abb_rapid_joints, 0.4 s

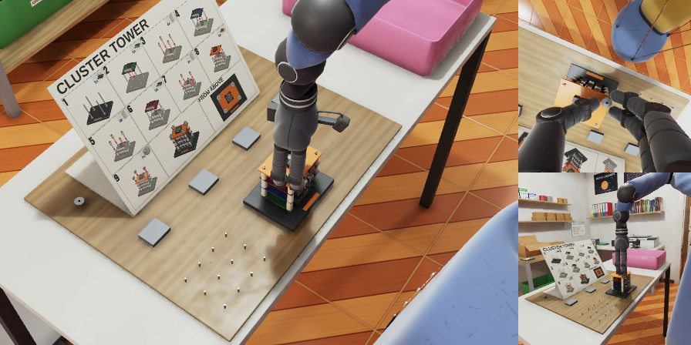R joints 125 23 -108 134 -65 21 72, 506 -19 145, -1 0 -100, -62 78 1, 15, tips 0 -20 177, 15 19 179, -15 18 178. Torso joints 554. Camera -79 463 1088, 51 -35 -78, -57 -82 0
MoveAbsJ [125.1,23.1,-108.5,133.8,-64.8,20.8,71.6], vmax, fine, tool0;
g_MoveTo 15.3;
Set_thumb [0.0,-19.5,176.6];
Set_index [15.2,18.5,178.5];
Set_middle [-15.2,18.0,178.0];
Set_torso [554.4];

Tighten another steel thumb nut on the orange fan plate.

MoveAbsJ [126.1,22.6,-109.8,133.3,-63.2,21.0,27.7], vmax, fine, tool0;
Set_thumb [0.0,-19.5,176.8];
Set_index [15.2,18.9,178.5];
Set_middle [-15.2,18.2,178.0];
